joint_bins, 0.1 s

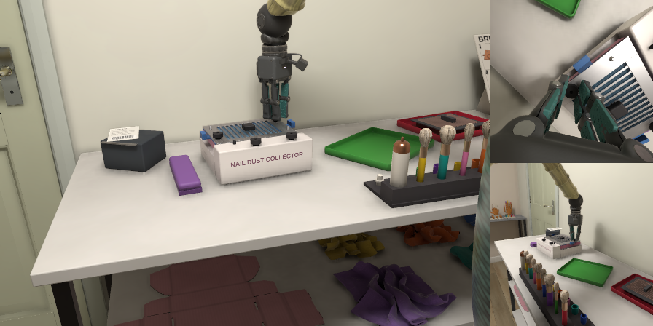R joints 135 -12 1 86 11 -48 162, 839 -90 107, 0 0 -100, -35 94 0, 21. Torso joints 532. Base. Camera -53 512 387, 81 -46 -37, -50 -86 -4

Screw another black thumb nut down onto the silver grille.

128 128 128 128 128 128 128 38 128 128 128 128
